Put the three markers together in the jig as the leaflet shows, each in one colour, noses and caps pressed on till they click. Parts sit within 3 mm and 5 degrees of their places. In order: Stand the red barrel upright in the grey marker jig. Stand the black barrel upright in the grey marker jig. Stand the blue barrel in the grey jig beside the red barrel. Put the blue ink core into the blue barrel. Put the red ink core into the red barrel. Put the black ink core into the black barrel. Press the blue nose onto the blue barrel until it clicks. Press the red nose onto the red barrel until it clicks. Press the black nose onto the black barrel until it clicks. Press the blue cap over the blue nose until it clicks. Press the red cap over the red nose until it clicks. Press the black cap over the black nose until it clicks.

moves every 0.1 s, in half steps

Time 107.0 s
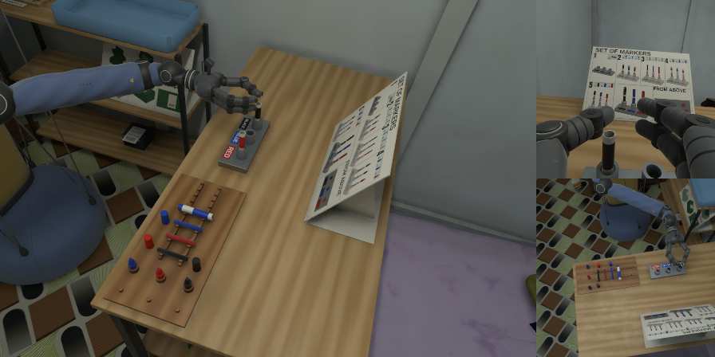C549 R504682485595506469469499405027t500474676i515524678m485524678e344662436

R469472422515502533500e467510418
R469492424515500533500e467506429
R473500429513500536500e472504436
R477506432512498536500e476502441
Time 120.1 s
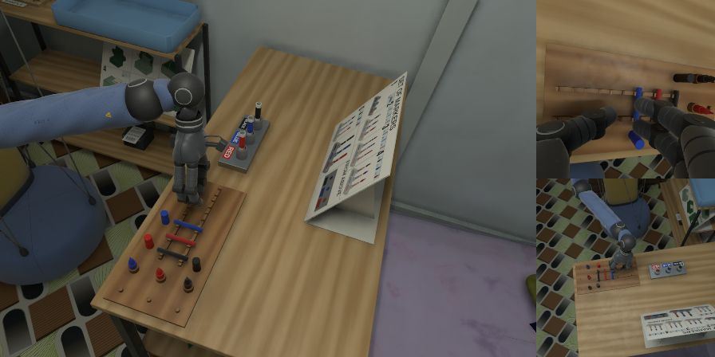C549 R471696403502595469474471408020t500478676i515520678m485520678e343658406

R485522467498512522500
R490520480
R495516491500502504500
R495510498
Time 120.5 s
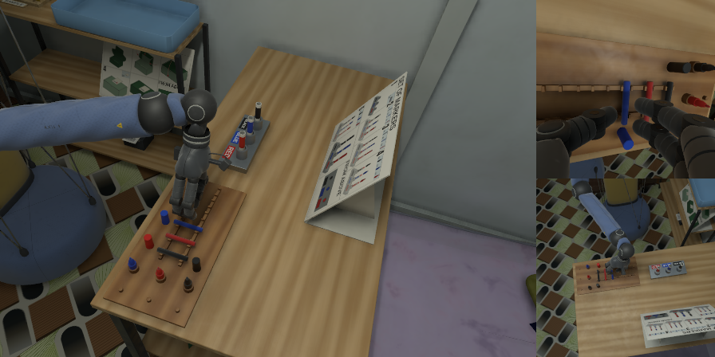C549 R469701397490595469472468410020t500478676i515520678m485520678e346655405

hold
hold
hold
R498522494497500499500
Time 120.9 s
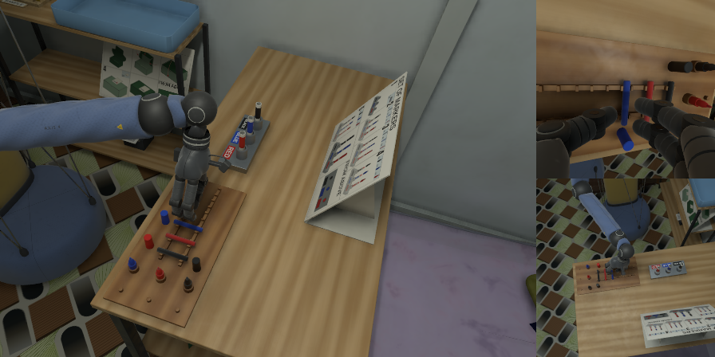C549 R469702397490595469472467410020t500478676i515520678m485520678e346655405

R493546488
R493546488
R497528493t500503500i500496500m500497500
R496516495t500504500m500496500
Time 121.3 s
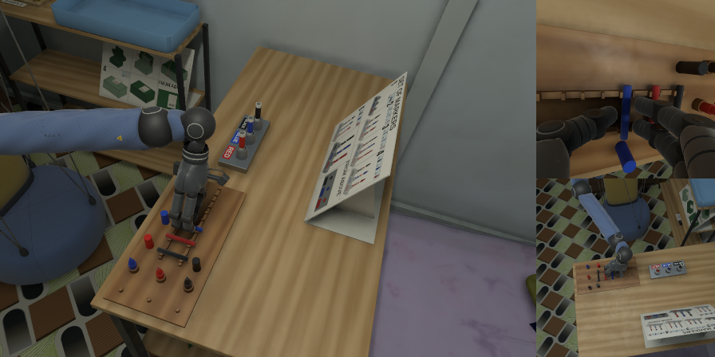C549 R468711394490594468472467410017t500479676i515519678m485519678e345656405

R497510497i500495500m500496500
R497506499t500504500i500495500m500496500
Rt500503501i500495500m500496500
R498502501t500503501i500495500m500496500
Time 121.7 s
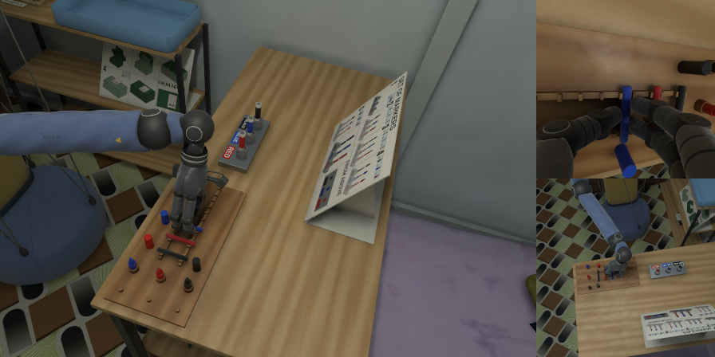C549 R468712394490594468472467410008t500484676i515515678m485515678e344657405

Rt500498501i500494500m500499500
Rt500500499i500497498m500499499
Rt500503498i500496497m500496498
Rt500507497i500495497m500495498
